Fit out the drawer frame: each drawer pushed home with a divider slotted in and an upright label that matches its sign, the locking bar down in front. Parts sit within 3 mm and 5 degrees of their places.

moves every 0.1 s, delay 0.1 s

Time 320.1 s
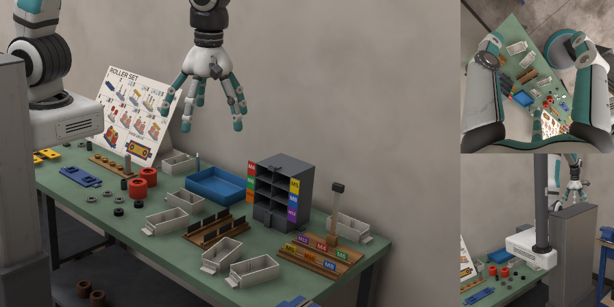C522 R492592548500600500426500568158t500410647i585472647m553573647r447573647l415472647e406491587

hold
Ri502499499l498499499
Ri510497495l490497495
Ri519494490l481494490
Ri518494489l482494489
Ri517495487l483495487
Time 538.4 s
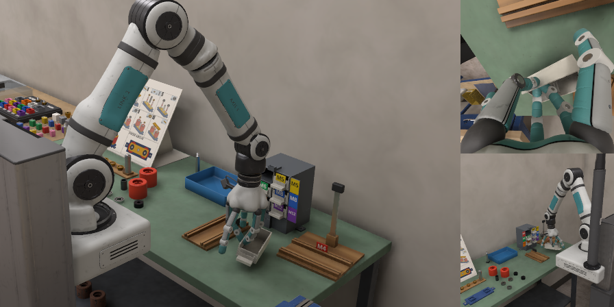C522 R517687581497599490595500469000t500494644i589471645m506507647r495507647l411471645e465545554

Rt501517488
Rt502517488
Rt502517488
Rt502517488
Rt502517488
Rt502517488
R500500499t502517488r516479480
R500504499t502517488
R500509499501500500500t502517488
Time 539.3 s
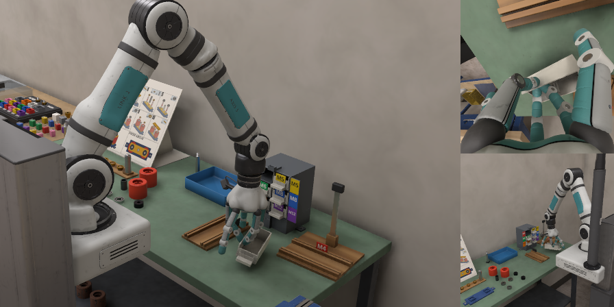C522 R517688581497599490595500469000t500494644i589471645m506507647r495507647l411471645e465546554

R500511499t502517488
R500511498t502517488r517479480
R500509498t502517488
R500506499t502517488m487487488
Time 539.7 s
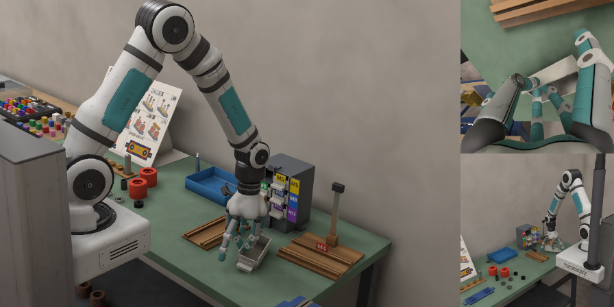C522 R517693581497599490595500469000t500494644i589471645m506507647r495506647l411471645e468548555

R500503499t502517488
Rt502517488
R499500499t502517488
Rt502517488
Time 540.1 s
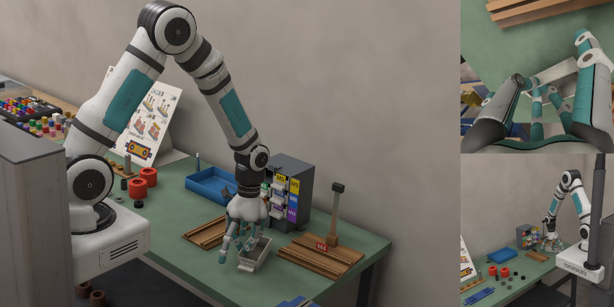C522 R517694581497599490595500469000t500494644i589471645m506507647r495506647l411471645e469549556

Rt502517488
Rt502517488
R500500499t502517487
Rt502518487
Rt502518487
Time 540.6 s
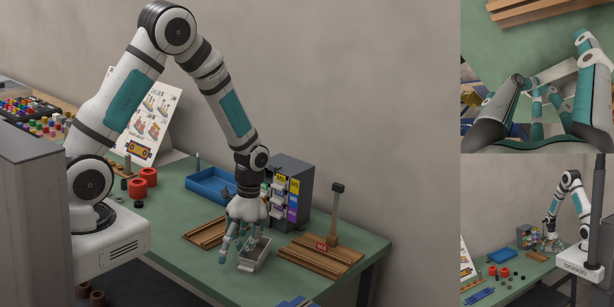C522 R517694581497599490595500469000t500493645i589471645m506507647r495506647l411471645e470549556

Rt502518488
Rt502518488
Rt502518488m487487489
R500500499t501509494m493493495r509489491
Rt500500499m500499500r500499500
Rt500499500m500500499r500501500
Rm500501499
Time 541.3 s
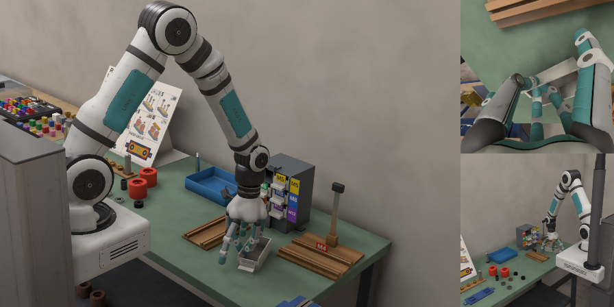C522 R517695581497599490595500469002t500492645i589471645m506507648r494507647l411471645e470549556

Rt500500499m500501499r500500499
Rt500499499i502500499m500501499r500501499l498499499
Rt500495499i504499498m502504499r497504499l496499498
Rt500493501i514496493l489496494
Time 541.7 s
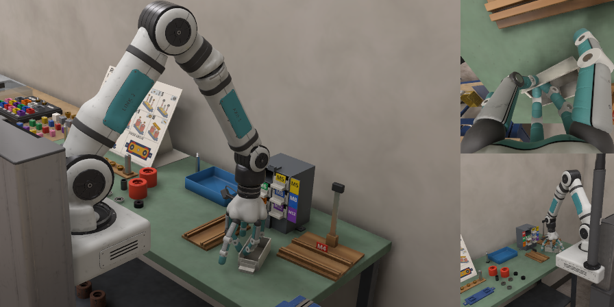C522 R517695581497599490595500469006t500490645i590471644m508509647r493509647l410471644e470549556

Ri514495492l487496492
Rt500498501i513496491l485495490
Rt500500501i511496491l487496491
Ri509497493r500501500l491497493
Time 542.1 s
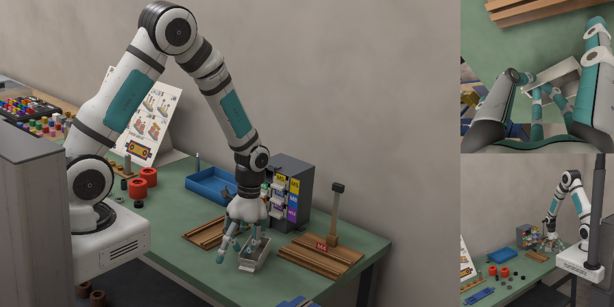C522 R517695581497599490595500469015t500484646i605466636m509513647r491512646l395466635e470549556

R500496499
R499490499l499500499
R498485502499502500500
R496482506498506501500
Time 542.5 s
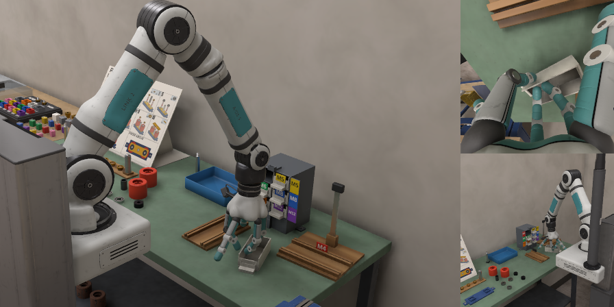C522 R517692581497599490595500469015t500485646i612463630m509513647r491513646l391465633e467547555

R492483514497512501500i500500499l496499496
R487487523495519501500
R483490529493525502500i501500499
R482490532492528503500i502499498l496498496
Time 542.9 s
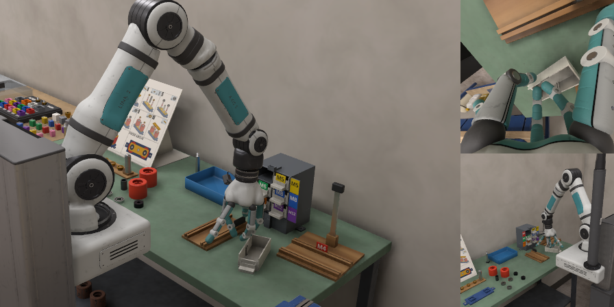C522 R514686587494599486588499452015t500485646i610464631m509513647r491513646l390465632e465546557

R482490532492528503500
R483490530492526502500i504499496l497499497
R486492523494521502500l500500499
R492495514497513501500
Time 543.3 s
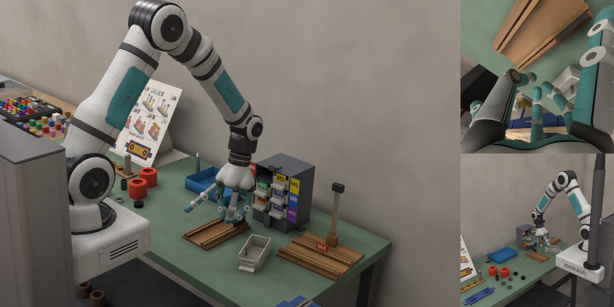C522 R505682601483596478561493421015t500485646i610464632m509513647r491513646l387463629e464549565

R496497506499507501500l498499498
R498498502500503501500
R499499500500501500500
Rl499500499
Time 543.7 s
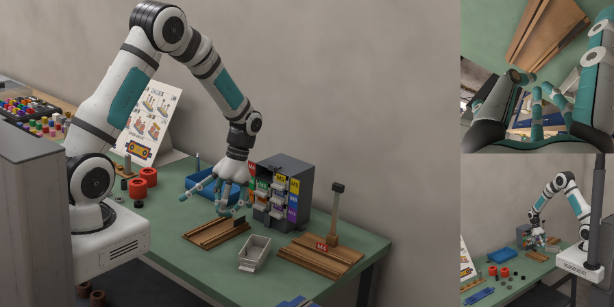C522 R503680605479595477550491414015t500485646i611464631m509513647r491513646l388463630e464550567

R500499499
hold
hold
hold
R500505499500501500500
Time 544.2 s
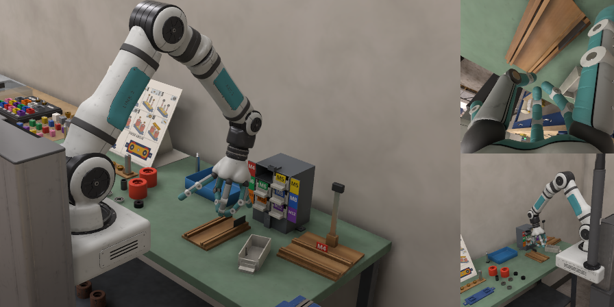C522 R502680606479595477550491414015t500485646i611464631m509513647r491513646l387463629e464550567

R500511499
R500517499
R498519498
R494513493
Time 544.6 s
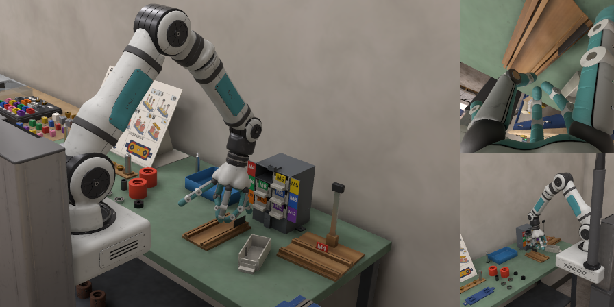C522 R502687605479595477549490414015t500485646i611464631m509513647r491513646l387463629e467553570

R490505489
R487500486
R487499486
R487499486
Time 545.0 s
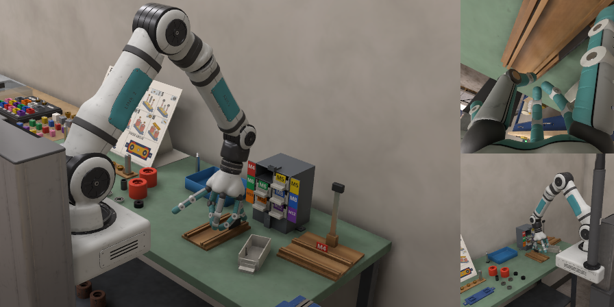C522 R497689600479595478549490414015t500485646i611464631m509513647r491513646l387463629e465551568

R487499486
R490499488
R493500492
R496499496
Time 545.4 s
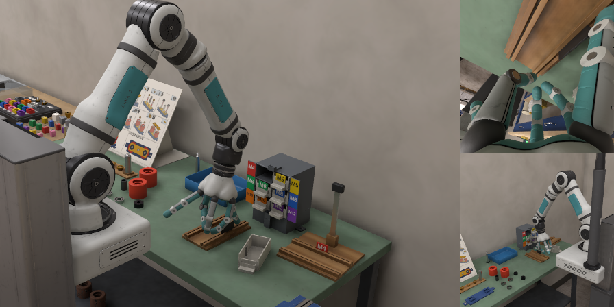C522 R493689596479595478549491414015t500485646i611464631m509513647r491513646l387463629e462549565

hold
hold
hold
R501495499i502499498m499499500
R502490500i503499497r501499500
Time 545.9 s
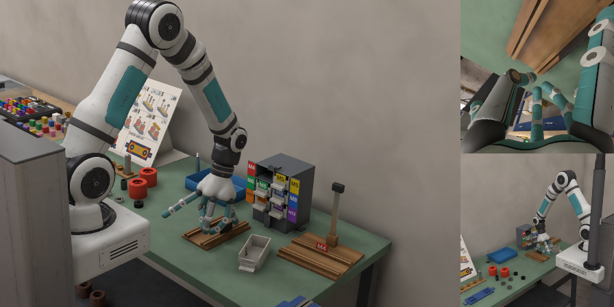C522 R493689595479595477549490414015t500485646i611464631m509513647r491513646l387463629e462548565

R505487505502497499500
R509486511505494496500i502499498
R515490518509490493500
R519495522512486492500
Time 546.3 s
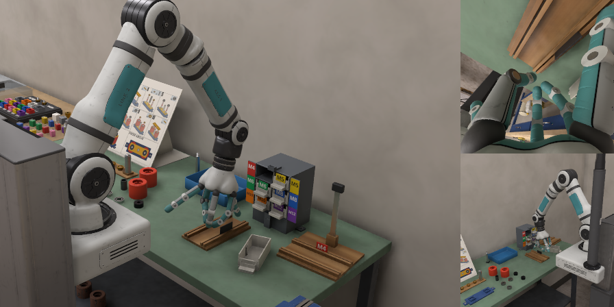C522 R496683600484597481555493416014t500485646i612464630m509512647r491512646l387463629e459546563

R520498523512485492500
R518498521511487492500
R512499514508491494500
R506499507505495496500
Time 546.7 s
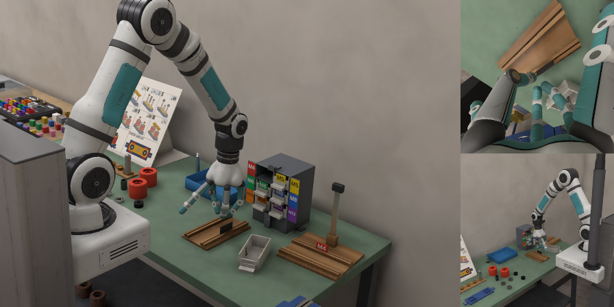C522 R504683609496600495569499428014t500485646i613463629m509512647r492512646l387463629e458545562

R503499502503497498500
R502499500
hold
hold
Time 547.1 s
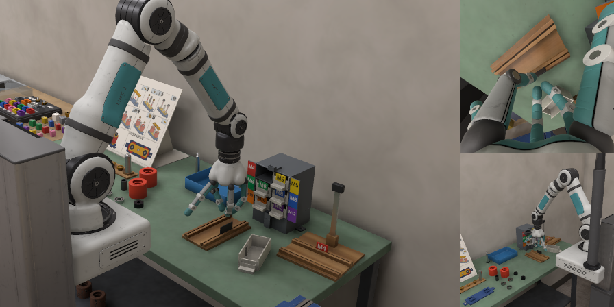C522 R506683612500600500573500432014t500485646i613463629m509512647r492512646l387463629e458545562

R499499499
hold
R500499499
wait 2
R500505497
R500512495
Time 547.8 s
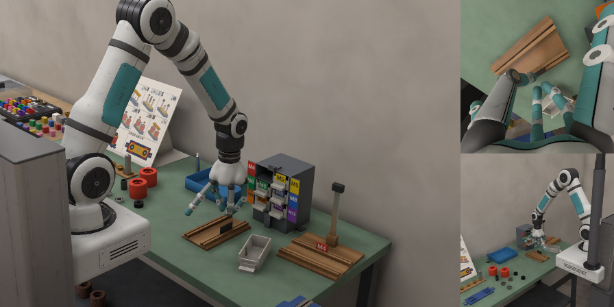C522 R506683612500600500573500431014t500485646i613463629m509512647r492512646l387463629e458545562

R501517493
R501518494501499500500
R500516495
R500511497
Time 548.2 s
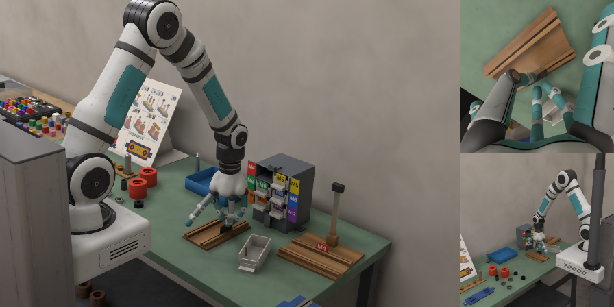C522 R506691610499600500573501432014t500485646i613463629m509512647r492512646l387463629e462548565

R500505499
hold
R500499499
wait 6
Rt500503500m498497500r502498500
Rt500505500m497496500r503496500
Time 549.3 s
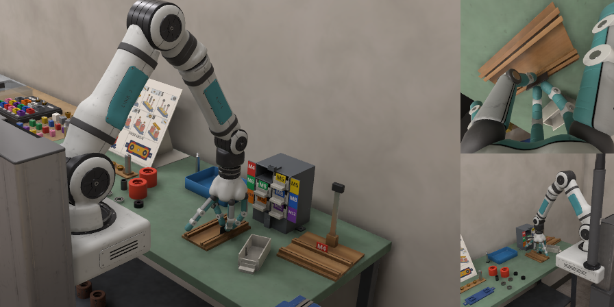C522 R506693610500600500573500432013t500485647i613463629m508512647r492512646l387463629e463549565

Rt500505500m497496500
Rt500505500m497495500r503496500
Rt500505500m496495501r504496500
R500499499t500505500m495494501r505495502
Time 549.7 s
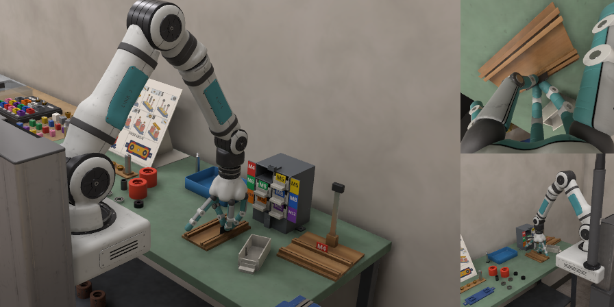C522 R506693610500600500573500432005t500490647i613463629m507508648r493508647l387463629e463549565

R500495499t500502499m496497498r504495501
R500490499t500505496i498501502m495495493r504495494l503501503
R500486498500499500500i494502505m494494493r505495493l506502505
R500483498500496500500i493502506l506502505
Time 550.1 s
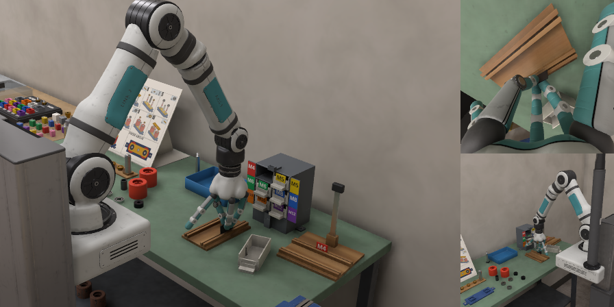C522 R506691610500600500573500432002t500491647i613463629m506506649r494506650l388463629e462548564

R501485498499490500500i494502505m495495496l506502505
R501490498499483500500i494502505l506502505
R501492497499476500500i494502505l506502505
R502492495498471500500i494502504l506502504
